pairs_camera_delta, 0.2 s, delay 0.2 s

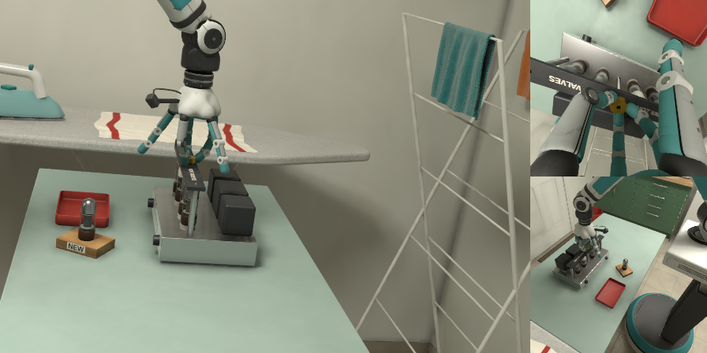R -157 -42 1581, -14 95 28, 35 -22 91, 21, tips 0 -17 147, 95 -31 143, 11 15 147, -11 15 146, -93 -31 144. Camera 603, 14 -95 -28

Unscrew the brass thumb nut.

position x=+1 y=-1 z=+0 rotation rx=+7.3 ry=-46.8 rz=-13.8 grip=-15 thumb thumb_x=+0 thumb_y=+12 thumb_z=-6 index index_x=+5 index_y=-1 index_z=-4 middle middle_x=-6 middle_y=-9 middle_z=-5 ring ring_x=+6 ring_y=-8 ring_z=-5 little little_x=+0 little_y=+0 little_z=+0
